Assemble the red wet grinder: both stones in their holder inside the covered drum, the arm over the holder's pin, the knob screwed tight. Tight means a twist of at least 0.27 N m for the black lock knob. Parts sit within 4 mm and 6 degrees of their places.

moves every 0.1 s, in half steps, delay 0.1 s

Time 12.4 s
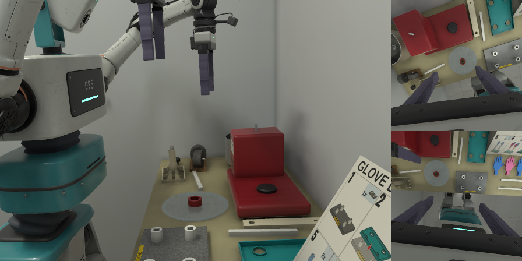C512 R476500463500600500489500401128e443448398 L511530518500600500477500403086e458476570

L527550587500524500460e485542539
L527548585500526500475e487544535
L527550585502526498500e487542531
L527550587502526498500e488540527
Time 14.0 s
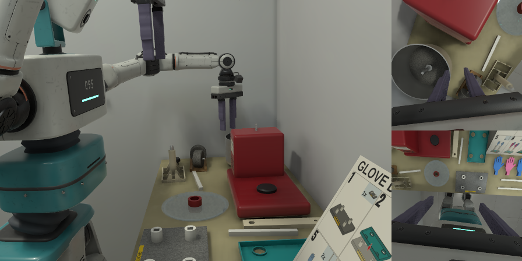C512 R476501463500600500489500401128e443448398 L533575590499600499417499444040e458504583

L511534531502512498500
L507524517500508498500
L503516506
L502508502
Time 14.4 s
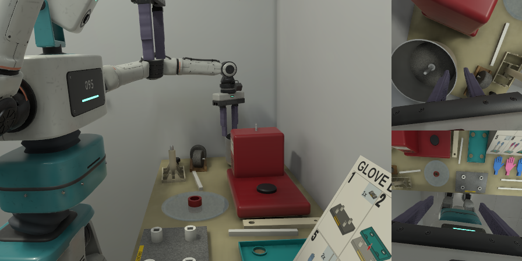C512 R476500463500600500489500401128e443448398 L535582596500600500413500451040e462508581

hold
hold
L500510500
L500522500
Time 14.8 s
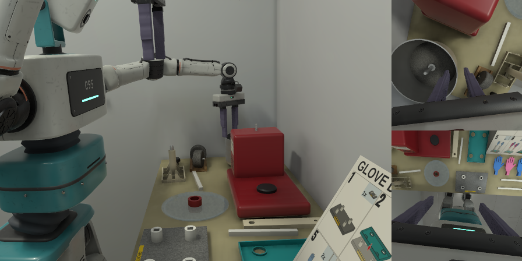C512 R476500463500600500489500401128e443448398 L535584596500600500413500451040e462508581

L500540500
L500556500
L500564500
L500566500
